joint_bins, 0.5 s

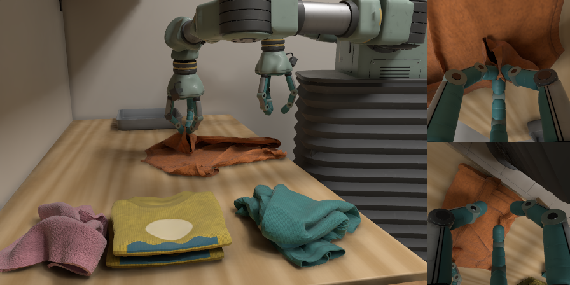R joints 97 0 -91 117 131 -104 38, 297 71 119, -5 -2 -100, -36 93 0, 35, tips 0 -26 147, 22 13 147, -22 12 147. L joints 93 31 -99 95 -113 91 58, 526 120 69, 1 -11 -99, 93 38 -3, 2, tips 0 11 144, 7 -4 142, -6 -3 142. Torso joints 264. Base. Camera 364 1134 289, 9 -97 -24, -100 -9 0

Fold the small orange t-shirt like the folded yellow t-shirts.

128 128 128 128 128 128 128 63 128 128 128 128 128 128 128 128 128 123 137 132 105 149 122 65 22 128 128 128 128 128 128 128 128 128 128 128 128 128
